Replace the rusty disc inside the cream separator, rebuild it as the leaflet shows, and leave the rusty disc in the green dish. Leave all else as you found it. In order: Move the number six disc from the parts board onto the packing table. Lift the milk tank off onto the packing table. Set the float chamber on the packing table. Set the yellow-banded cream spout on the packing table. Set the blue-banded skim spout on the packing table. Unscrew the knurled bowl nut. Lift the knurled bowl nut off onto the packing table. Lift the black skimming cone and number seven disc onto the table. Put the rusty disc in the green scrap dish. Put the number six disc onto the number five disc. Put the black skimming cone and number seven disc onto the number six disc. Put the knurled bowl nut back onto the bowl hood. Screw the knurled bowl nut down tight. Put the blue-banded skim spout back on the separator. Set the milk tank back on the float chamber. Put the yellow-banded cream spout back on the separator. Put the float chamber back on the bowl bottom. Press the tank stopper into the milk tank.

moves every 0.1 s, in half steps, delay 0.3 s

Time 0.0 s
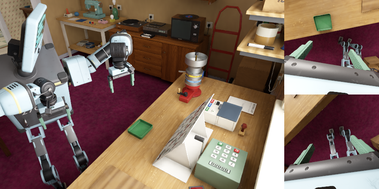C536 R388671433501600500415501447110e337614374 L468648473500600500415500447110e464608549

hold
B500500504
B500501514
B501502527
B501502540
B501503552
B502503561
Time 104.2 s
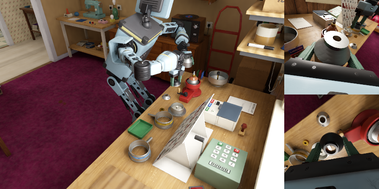C536 R551698554500600500577500563065e492640504 L586691621510534406401500490085e581653747

R447578466
R458576476
R473570482
R487552490
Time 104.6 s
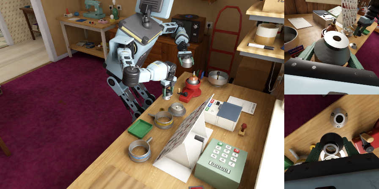C536 R537714545500600500577500563065e476646499 L586691621510534406401500490085e581654747

R496534498500500500515
R500516500
hold
hold
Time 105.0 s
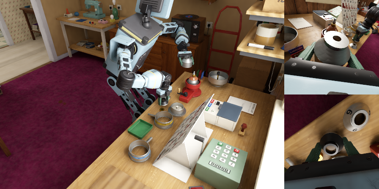C536 R531728541500600500577500563065e469652499 L586691621510534406401500490085e581653747

hold
hold
R502478501
R502450501
R507426505
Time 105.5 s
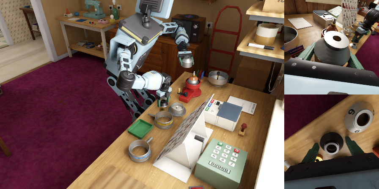C536 R531730541500600500577500563080e469652499 L586691621510534406401500490085e581654747

R517414512500500500503e513464499
R535412524
R551416533
R561422539
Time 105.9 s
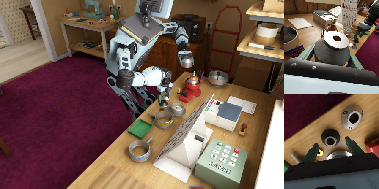C536 R532718542500600500577500563080e469649498 L586691621510534406401500490085e581654747

R569428543
R573434547
R575438548e588466533
R577444548e588464542
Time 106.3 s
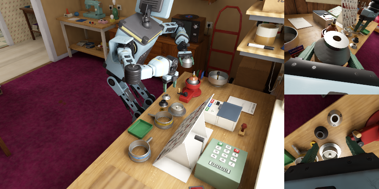C536 R543700549500600500577500563083e480642500 L586691621510534406401500490085e581653747

R580448552e586466548
R584456553
R586464554
R587472555
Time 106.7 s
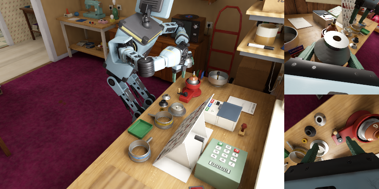C536 R560687560500600500577500563083e499635507 L586691620510533406401500490085e581653747

R586486554
R576512550
R561534539499500497500e549510554
R536544522
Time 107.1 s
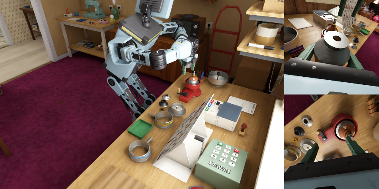C536 R578680572499600501577500563083e517631520 L586691621510534406401500490085e581653747

R515540506
R504528500
R500510500
hold
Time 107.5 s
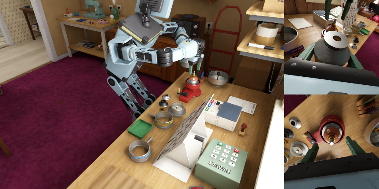C536 R589686580500600500577500563083e528633531 L586691621510533406401500490085e581653747

hold
R500522500
R500542500
R500546500
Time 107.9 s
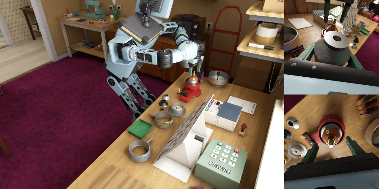C536 R590689580500600500577500563083e528635532 L586691621510534406401500490085e581653747

R500534500
R500524500
R498516499
hold
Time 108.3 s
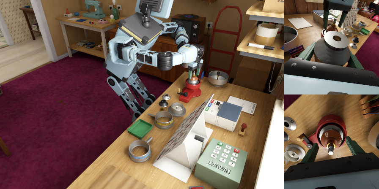C536 R590696580500600500577500563083e528639531 L586691621510534406401500490085e581653747

R500502500
R500500500500500500473
hold
R500500500
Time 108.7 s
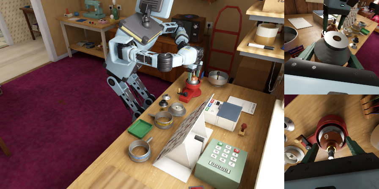C536 R589699580500600500577499563083e528641531 L586691621510534406401500490085e581653747

hold
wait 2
R500476500
R500448500e498468499
R500426500e497452501
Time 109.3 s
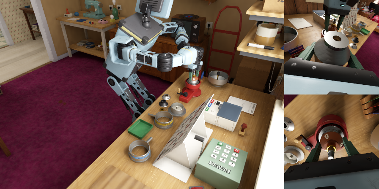C536 R590699580500600500577499563065e528641531 L586691621510534406401500490085e581653747

R496418498e496456500
R486422487e487462490
R470438470
R449452447
